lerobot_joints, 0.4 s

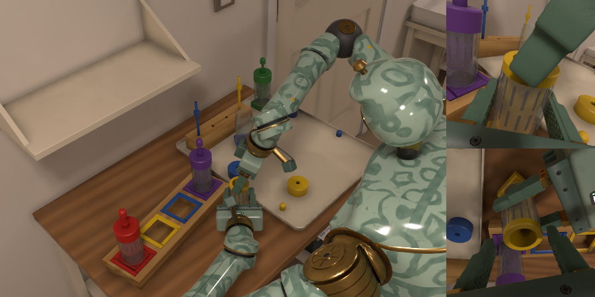R joints 122 15 -108 113 -119 79 -121, 463 4 145, 33 11 -94, -31 95 0, 64. L joints 66 44 -94 121 -31 -33 -74, 475 0 84, 59 -79 -13, -80 -60 0, 54. Torso joints 264. Base. Camera -66 707 1017, 48 -58 -66, -79 -61 -4
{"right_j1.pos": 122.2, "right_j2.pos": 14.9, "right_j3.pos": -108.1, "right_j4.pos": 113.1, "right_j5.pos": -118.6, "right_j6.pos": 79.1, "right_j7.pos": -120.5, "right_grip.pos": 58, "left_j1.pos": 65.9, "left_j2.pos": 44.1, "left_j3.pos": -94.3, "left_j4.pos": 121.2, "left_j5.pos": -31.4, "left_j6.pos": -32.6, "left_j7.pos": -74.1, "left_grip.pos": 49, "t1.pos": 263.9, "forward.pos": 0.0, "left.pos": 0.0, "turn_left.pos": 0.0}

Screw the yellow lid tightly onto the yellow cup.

{"right_j1.pos": 125.1, "right_j2.pos": 26.2, "right_j3.pos": -110.4, "right_j4.pos": 121.2, "right_j5.pos": -111.3, "right_j6.pos": 79.9, "right_j7.pos": -136.2, "right_grip.pos": 69, "left_j1.pos": 65.9, "left_j2.pos": 44.2, "left_j3.pos": -94.3, "left_j4.pos": 121.1, "left_j5.pos": -31.5, "left_j6.pos": -32.5, "left_j7.pos": -74.0, "left_grip.pos": 40, "t1.pos": 263.9, "forward.pos": 0.1, "left.pos": 0.0, "turn_left.pos": 0.0}
